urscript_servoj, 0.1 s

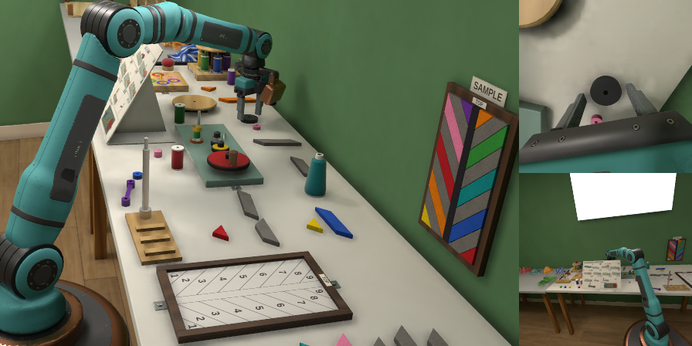R joints -13 22 83 0 74 93, 849 188 25, 0 0 -100, 98 19 0, 73. Base. Camera -343 -1340 690, 58 71 -41, 79 -60 8
servoj([-0.2340, 0.3849, 1.4527, 0.0006, 1.2988, 1.6157])
rq_move(87)
set_base([0.000, 0.000, 0.0000])

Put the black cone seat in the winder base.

servoj([-0.2335, 0.3880, 1.4658, 0.0003, 1.2825, 1.6156])
set_base([0.000, 0.000, -0.0002])
